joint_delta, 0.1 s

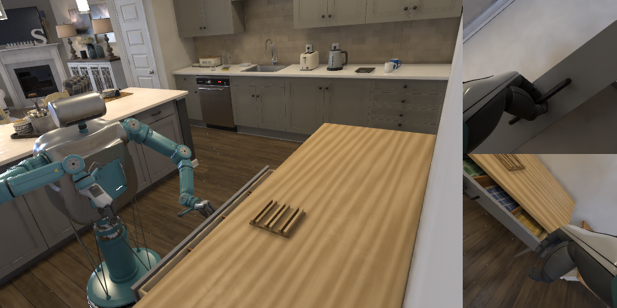R joints 117 53 -92 121 77 -84 69, 487 -198 1003, -15 -1 -99, 99 1 -15, 35, tips 15 22 124, 21 72 125, 4 72 125. L joints 50 38 -82 80 -71 -53 137, 636 199 766, 83 -14 -53, -54 1 -84, 0, tips 15 -43 123, 20 -51 123, 5 -48 123. Torso joints 233. Base. Camera 1412 -599 1616, -56 71 -43, 81 58 -11

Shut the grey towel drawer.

R500501500501500501500500t500499500i500500500m500500500 L523472509444499533520500t502484493i500508496m500502499
